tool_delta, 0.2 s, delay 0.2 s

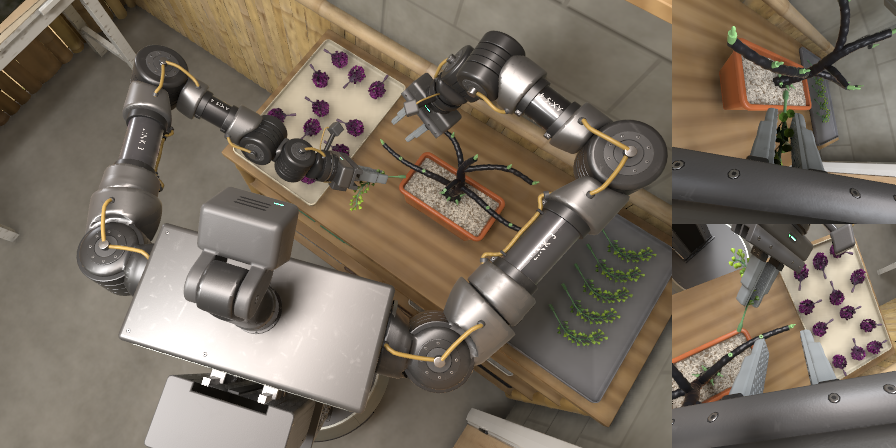R 109 918 480, -45 89 -1, -62 -30 73, 36. L 61 1035 417, 89 46 0, 34 -65 -68, 16. Base. Camera 1983, -4 96 28, 100 4 0

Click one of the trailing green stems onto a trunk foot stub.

R490479470512505465500 L480502539513501536494 B500500500
